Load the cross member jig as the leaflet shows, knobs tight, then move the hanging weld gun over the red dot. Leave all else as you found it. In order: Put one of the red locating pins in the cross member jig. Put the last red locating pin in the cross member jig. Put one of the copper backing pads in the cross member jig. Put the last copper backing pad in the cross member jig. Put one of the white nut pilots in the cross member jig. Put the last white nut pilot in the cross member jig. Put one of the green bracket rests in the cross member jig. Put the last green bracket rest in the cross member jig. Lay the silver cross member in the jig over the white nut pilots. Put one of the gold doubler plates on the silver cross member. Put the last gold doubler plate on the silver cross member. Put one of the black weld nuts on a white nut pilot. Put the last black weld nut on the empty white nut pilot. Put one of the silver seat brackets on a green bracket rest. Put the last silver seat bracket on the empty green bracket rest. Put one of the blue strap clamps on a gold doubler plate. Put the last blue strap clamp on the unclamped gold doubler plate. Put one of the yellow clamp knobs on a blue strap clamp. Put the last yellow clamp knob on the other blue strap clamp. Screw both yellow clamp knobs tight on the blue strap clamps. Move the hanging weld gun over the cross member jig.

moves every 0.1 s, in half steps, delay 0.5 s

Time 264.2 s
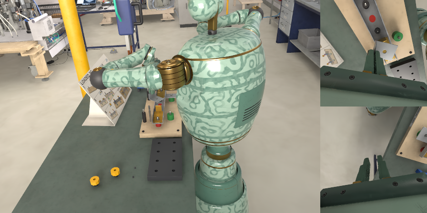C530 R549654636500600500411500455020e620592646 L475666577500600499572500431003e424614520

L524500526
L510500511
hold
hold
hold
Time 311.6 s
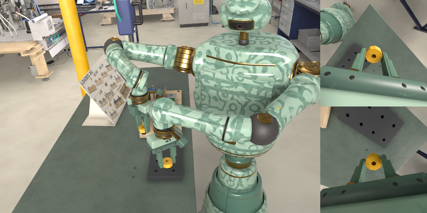C530 R468654478500600500566500425037e439591544 L489663434500600500410500456037e559615413

B492493489
B488489483
R500498504 B484485478
B480481473
B477479468
B474476464
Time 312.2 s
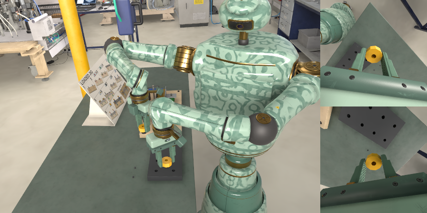C530 R468654480500600500566500424037e439591546 L488663436500600500410500457037e558615414

B471474461
B468472458
B467471456
B467470455
B466470455
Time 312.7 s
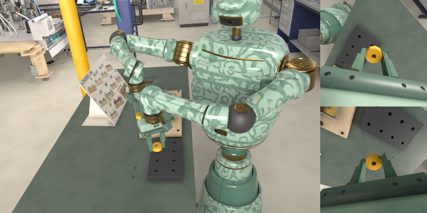C530 R463654505500600500557500418037e442591571 L479663460500600500406500466037e547615429

B467470456
B467471456
B469472458
B471474461
B474477465
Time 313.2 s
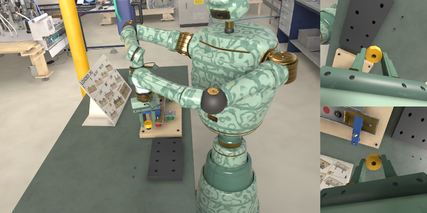C530 R462653547500600500543500410037e451591615 L470663500500600500402500482037e532615458

B477478468
B481482473
B484485478
B487488484
B492493490
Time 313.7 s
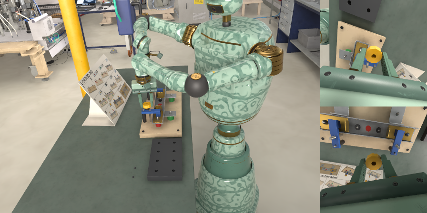C530 R467654588500600500528499404037e467591656 L467663540500600500400500498037e522615488

B497497495
hold
hold
hold
hold
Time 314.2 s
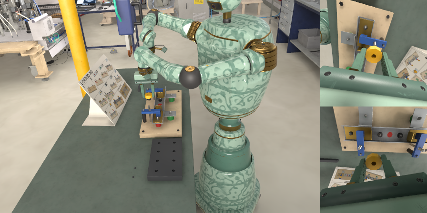C530 R473653609500600499520499402037e480591680 L469663561500600500400500507037e518615507

R500512516500488500500 L496512495
R498528531500476500500 L491526492500498500500e501502498
R497538540500472500500 L493528496
R498544543502470501500 L498522499
R501546531502478501500
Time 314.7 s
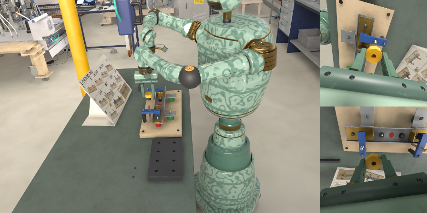C530 R473653610500600500519500402037e481591682 L469663562500600500400500507037e518615509

R500542516502488501500 L501502498
R500524507
R502506501499498502500
hold
R500498500500500500500
